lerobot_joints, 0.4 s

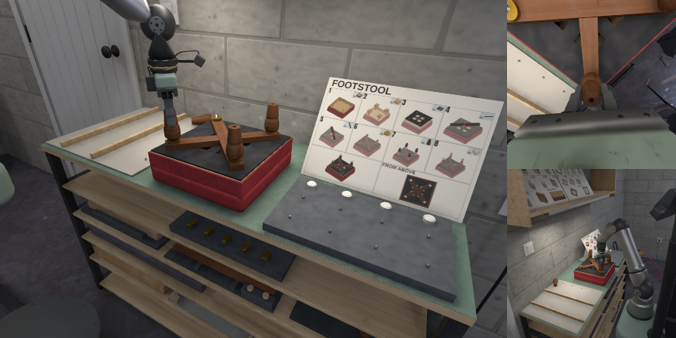R joints 26 27 -17 102 10 52 -5, 431 -323 185, 0 0 -100, -68 -73 0, 33. Torso joints 511. Base. Camera -89 -864 457, 75 42 -51, 49 -87 2
{"j1.pos": 26.3, "j2.pos": 27.4, "j3.pos": -17.1, "j4.pos": 102.4, "j5.pos": 10.1, "j6.pos": 51.7, "j7.pos": -4.8, "grip.pos": 30, "t1.pos": 511.1, "forward.pos": 0.0, "left.pos": 0.0, "turn_left.pos": 0.0}

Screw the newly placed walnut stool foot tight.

{"j1.pos": 17.6, "j2.pos": 29.1, "j3.pos": -28.2, "j4.pos": 102.4, "j5.pos": 16.4, "j6.pos": 52.6, "j7.pos": 38.8, "grip.pos": 21, "t1.pos": 511.1, "forward.pos": 0.0, "left.pos": -0.2, "turn_left.pos": 0.0}
